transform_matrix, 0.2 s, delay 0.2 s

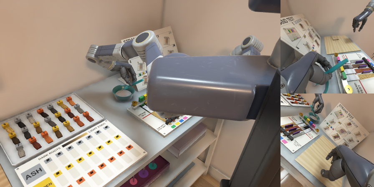R 589 -12 146, -1 0 -100, 47 88 0, 21, tips 15 22 125, 15 72 126, 6 43 74, -10 40 66, -21 39 59. L 534 398 117, -25 -52 -82, -89 46 -2, 9, tips 15 -33 124, 24 -56 126, 6 -57 125, -11 -43 56, -22 -42 51. Base. Camera -406 243 692, 82 10 -56, 14 -99 3
right matrix: -0.882 0.472 -0.006 0.589 0.472 0.882 -0.002 -0.012 0.004 -0.005 -1.000 0.146; gripper: 0.021; thumb: 0.015 0.022 0.125; index: 0.015 0.072 0.126; middle: 0.006 0.043 0.074; ring: -0.010 0.040 0.066; little: -0.021 0.039 0.059
left matrix: -0.386 -0.889 -0.246 0.534 -0.724 0.457 -0.517 0.398 0.572 -0.022 -0.820 0.117; gripper: 0.009; thumb: 0.015 -0.033 0.124; index: 0.024 -0.056 0.126; middle: 0.006 -0.057 0.125; ring: -0.011 -0.043 0.056; little: -0.022 -0.042 0.051
base: 0.000 0.000 0.000

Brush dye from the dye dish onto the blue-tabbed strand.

right matrix: -0.882 0.472 -0.006 0.589 0.472 0.882 -0.002 -0.012 0.004 -0.005 -1.000 0.147; little: -0.021 0.039 0.060
left matrix: -0.385 -0.890 -0.242 0.536 -0.726 0.455 -0.516 0.402 0.569 -0.023 -0.822 0.084; gripper: 0.000; thumb: 0.017 -0.051 0.118; index: 0.022 -0.045 0.122; middle: 0.006 -0.050 0.122
